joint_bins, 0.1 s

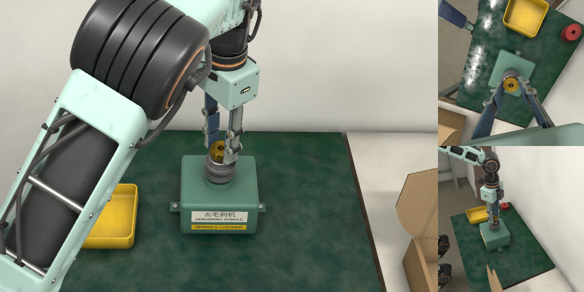R joints 52 33 38 93 -22 62 -142, 501 -219 174, 0 0 -100, 72 69 0, 37. Torso joints 287. Camera -219 -247 879, 71 3 -70, 8 -100 4

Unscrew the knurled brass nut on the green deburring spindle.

124 127 123 128 131 127 147 90 128
